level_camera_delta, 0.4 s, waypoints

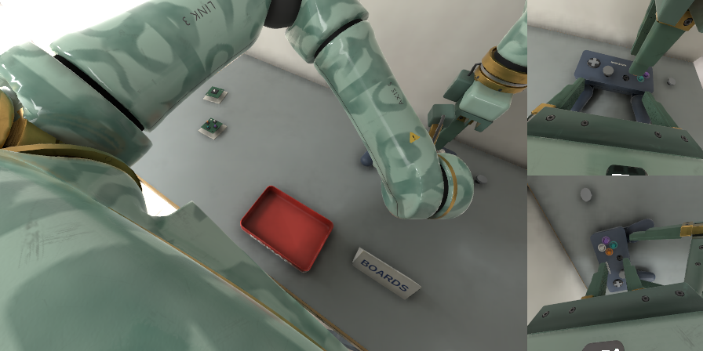R 336 318 284, 0 100 0, -61 0 -79, 28. L 289 356 259, 49 60 63, 79 0 -61, 103. Base. Head 42 58. Camera 399, 0 85 53, 100 0 0

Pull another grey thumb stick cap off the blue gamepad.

R463515519500500501500 L499514501497500503501 B500500500 E500500
